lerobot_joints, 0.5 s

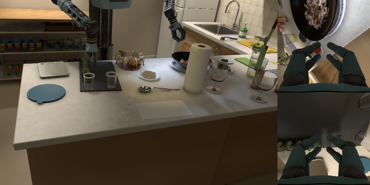R joints 51 78 -76 90 83 -65 48, 420 -463 1005, 1 2 -100, 81 -59 0, 14, tips 18 -15 131, 19 15 131, -19 15 131, -19 -15 131. L joints 70 70 -95 118 35 -59 76, 511 307 1075, 57 12 -81, -80 -13 -58, 15, tips 19 16 131, 19 -15 131, -19 -16 131, -19 15 131. Torso joints 913. Base. Camera 1552 -1268 1570, -59 65 -47, 70 70 9
{"right_j1.pos": 51.0, "right_j2.pos": 78.2, "right_j3.pos": -76.0, "right_j4.pos": 90.0, "right_j5.pos": 82.7, "right_j6.pos": -64.6, "right_j7.pos": 48.1, "right_grip.pos": 13, "right_thumb_x.pos": 18.4, "right_thumb_y.pos": -14.9, "right_thumb_z.pos": 131.4, "right_index_x.pos": 18.6, "right_index_y.pos": 15.5, "right_index_z.pos": 131.0, "right_middle_x.pos": -18.6, "right_middle_y.pos": 14.7, "right_middle_z.pos": 131.0, "right_ring_x.pos": -18.6, "right_ring_y.pos": -15.4, "right_ring_z.pos": 131.4, "left_j1.pos": 69.6, "left_j2.pos": 70.5, "left_j3.pos": -95.4, "left_j4.pos": 117.8, "left_j5.pos": 34.7, "left_j6.pos": -59.4, "left_j7.pos": 76.4, "left_grip.pos": 13, "left_thumb_x.pos": 18.5, "left_thumb_y.pos": 15.7, "left_thumb_z.pos": 131.1, "left_index_x.pos": 18.6, "left_index_y.pos": -15.1, "left_index_z.pos": 131.2, "left_middle_x.pos": -18.6, "left_middle_y.pos": -15.7, "left_middle_z.pos": 131.0, "left_ring_x.pos": -18.6, "left_ring_y.pos": 15.3, "left_ring_z.pos": 130.8, "t1.pos": 913.2, "forward.pos": 0.0, "left.pos": 0.0, "turn_left.pos": 0.0}

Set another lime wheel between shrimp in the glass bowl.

{"right_j1.pos": 47.1, "right_j2.pos": 83.3, "right_j3.pos": -77.6, "right_j4.pos": 93.1, "right_j5.pos": 83.1, "right_j6.pos": -59.5, "right_j7.pos": 43.4, "right_grip.pos": 13, "right_thumb_x.pos": 18.4, "right_thumb_y.pos": -14.9, "right_thumb_z.pos": 131.4, "right_index_x.pos": 18.6, "right_index_y.pos": 15.7, "right_index_z.pos": 131.0, "right_middle_x.pos": -18.6, "right_middle_y.pos": 14.6, "right_middle_z.pos": 130.9, "right_ring_x.pos": -18.6, "right_ring_y.pos": -15.5, "right_ring_z.pos": 131.4, "left_j1.pos": 69.6, "left_j2.pos": 70.3, "left_j3.pos": -95.3, "left_j4.pos": 117.6, "left_j5.pos": 34.7, "left_j6.pos": -59.4, "left_j7.pos": 76.4, "left_grip.pos": 13, "left_thumb_x.pos": 18.5, "left_thumb_y.pos": 16.0, "left_thumb_z.pos": 131.2, "left_index_x.pos": 18.6, "left_index_y.pos": -15.5, "left_index_z.pos": 131.0, "left_middle_x.pos": -18.6, "left_middle_y.pos": -15.8, "left_middle_z.pos": 130.9, "left_ring_x.pos": -18.6, "left_ring_y.pos": 15.7, "left_ring_z.pos": 130.7, "t1.pos": 913.3, "forward.pos": -0.1, "left.pos": 0.0, "turn_left.pos": 0.0}
